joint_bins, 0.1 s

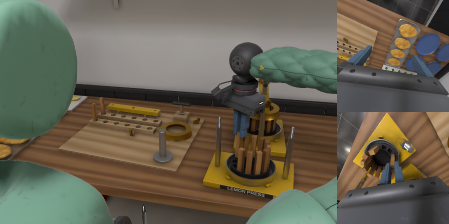R joints 119 62 -112 119 -77 87 -83, 660 -321 134, 0 0 -100, 68 73 0, 11. L joints 117 61 -92 105 108 -107 47, 697 376 317, 0 0 -100, 0 100 0, 110. Torso joints 551. Camera -158 -247 582, 89 14 -43, 15 -99 -2

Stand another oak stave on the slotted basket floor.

127 128 128 128 127 128 128 0 128 128 128 128 128 128 128 255 128
